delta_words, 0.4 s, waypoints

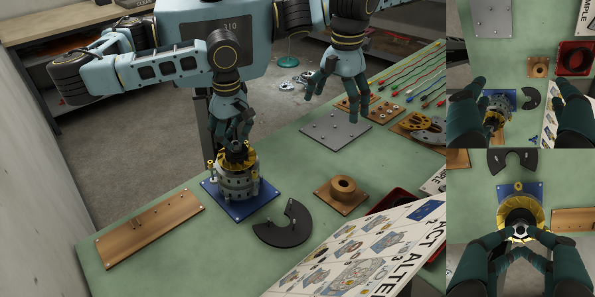R -18 441 551, 0 100 0, -84 0 -54, 16, tips 18 -16 129, 19 16 130, -19 5 127, -19 -4 125. L 225 371 568, 0 100 0, 59 0 -81, 109, tips 19 63 132, 19 -62 132, -19 -63 131, -19 62 131. Base. Camera 611, -6 65 76, 100 9 0

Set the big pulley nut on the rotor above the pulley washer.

R right 20 down 1 near 1 cw 65 close 15t500535478i500451455m500462463r500535466 L right 0 close 1t500500500i500500500m500499500r500501500 B500500500
